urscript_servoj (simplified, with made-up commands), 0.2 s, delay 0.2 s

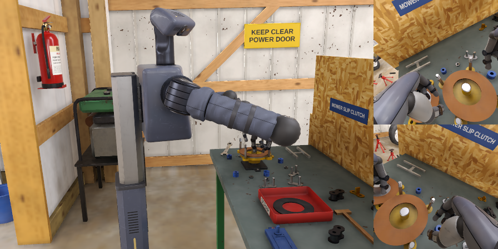R joints 71 30 -89 125 37 -87 109, 440 -7 105, -5 28 -96, 99 -14 -9, 10, tips 15 29 125, 16 65 125, 6 44 75, -10 40 66, -21 39 59. L joints 42 54 -52 125 49 -72 57, 465 151 106, -12 -24 -96, -98 16 9, 10, tips 15 -29 125, 15 -64 126, 6 -44 74, -10 -40 66, -21 -39 59. Torso joints 768. Base. Camera -135 -1241 553, 20 95 -24, 98 -21 -3
right: servoj([1.2320, 0.5195, -1.5548, 2.1809, 0.6398, -1.5120, 1.9060])
right: rq_move(229)
right: set_thumb([0.015, 0.029, 0.125])
right: set_index([0.016, 0.065, 0.125])
right: set_middle([0.006, 0.044, 0.075])
right: set_ring([-0.010, 0.040, 0.066])
right: set_little([-0.021, 0.039, 0.059])
left: servoj([0.7373, 0.9400, -0.9086, 2.1868, 0.8574, -1.2505, 0.9968])
left: rq_move(229)
left: set_thumb([0.015, -0.029, 0.125])
left: set_index([0.015, -0.064, 0.126])
left: set_middle([0.006, -0.044, 0.074])
left: set_ring([-0.010, -0.040, 0.066])
left: set_little([-0.021, -0.039, 0.059])
set_torso([0.768])
set_base([0.000, 0.000, 0.0000])

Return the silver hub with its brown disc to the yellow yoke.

right: servoj([1.3227, 0.5142, -1.4795, 2.2157, 0.7729, -1.5780, 1.8959])
right: rq_move(228)
right: set_index([0.015, 0.065, 0.125])
right: set_middle([0.006, 0.043, 0.075])
right: set_ring([-0.010, 0.040, 0.067])
right: set_little([-0.022, 0.039, 0.059])
left: servoj([0.8316, 0.9384, -0.8576, 2.2213, 0.9635, -1.3542, 1.0056])
left: rq_move(228)
left: set_thumb([0.015, -0.030, 0.125])
left: set_index([0.015, -0.065, 0.126])
left: set_ring([-0.010, -0.040, 0.065])
left: set_little([-0.021, -0.039, 0.060])
set_base([0.000, 0.000, -0.0001])
